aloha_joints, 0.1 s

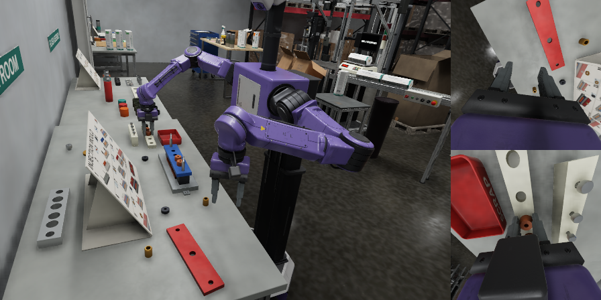R joints 114 62 43 101 -62 -74 -37, 487 -358 32, 0 0 -100, 100 1 0, 27. L joints 150 98 41 112 -47 -128 -56, 401 469 180, 0 0 -100, 88 -48 0, 54. Torso joints 781. Base. Camera 677 1049 635, -37 -82 -44, -93 37 8
[2.619, 1.713, 0.715, 1.953, -0.819, -2.237, -0.978, 0.57, 1.991, 1.089, 0.747, 1.760, -1.086, -1.298, -0.652, 0.29, 0.781, 0.000, 0.000, 0.000]

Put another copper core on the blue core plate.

[2.619, 1.713, 0.715, 1.953, -0.819, -2.238, -0.978, 0.57, 2.012, 1.095, 0.747, 1.768, -1.073, -1.320, -0.646, 0.00, 0.781, 0.000, 0.000, -0.001]
